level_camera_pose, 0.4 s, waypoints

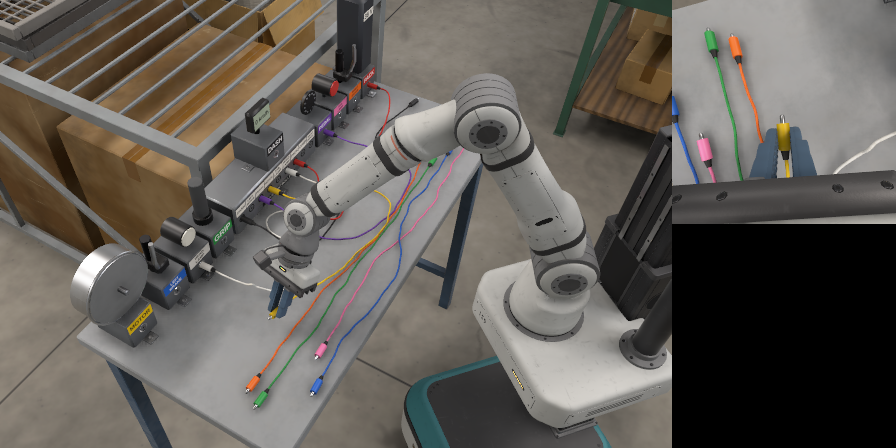R -116 1059 721, -29 91 -31, -75 -1 66, 12. Base. Camera 1956, 0 75 67, 100 0 0
R471765430471591469425499566012 B500500500

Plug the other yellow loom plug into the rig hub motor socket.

R454757425461591484461499592000
